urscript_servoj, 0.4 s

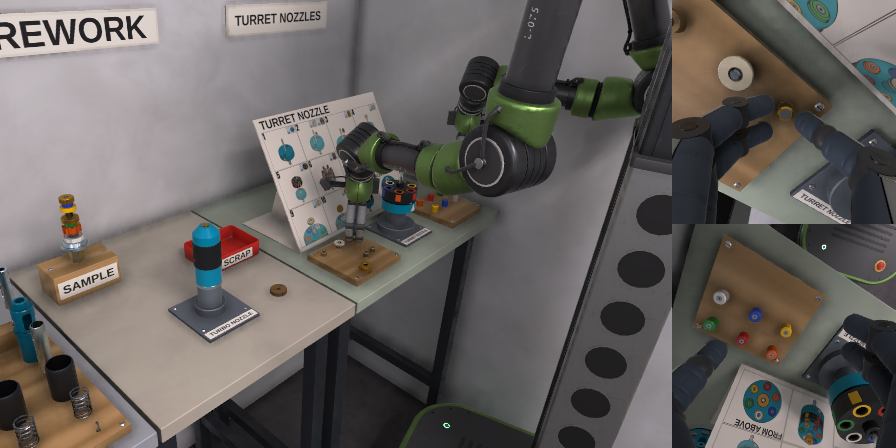R joints -3 -34 125 -38 -79 -105, 274 -277 143, 0 0 -100, -36 93 0, 88, tips 0 -53 145, 12 52 147, -12 52 147. L joints -28 -3 84 32 -53 126, 416 -7 36, 0 0 -100, 36 -93 0, 15, tips 0 17 146, 12 -16 147, -12 -16 147. Torso joints 787. Base. Camera -11 961 602, 39 -80 -46, -88 -47 6
servoj([-0.0538, -0.5869, 2.1838, -0.6657, -1.3864, -1.8339]) # right
rq_move(77) # right
set_thumb([0.000, -0.053, 0.145]) # right
set_index([0.012, 0.052, 0.147]) # right
set_middle([-0.012, 0.052, 0.147]) # right
servoj([-0.4839, -0.0530, 1.4620, 0.5530, -0.9244, 2.1953]) # left
rq_move(224) # left
set_thumb([0.000, 0.017, 0.146]) # left
set_index([0.012, -0.016, 0.147]) # left
set_middle([-0.012, -0.016, 0.147]) # left
set_torso([0.787])
set_base([0.000, 0.000, 0.0000])

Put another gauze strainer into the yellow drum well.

servoj([-0.4842, -0.0511, 1.4476, 0.5579, -0.9130, 2.1872]) # left
rq_move(243) # left
set_thumb([0.000, 0.011, 0.146]) # left
set_index([0.012, -0.010, 0.147]) # left
set_middle([-0.012, -0.011, 0.147]) # left
set_base([0.000, 0.000, -0.0001])
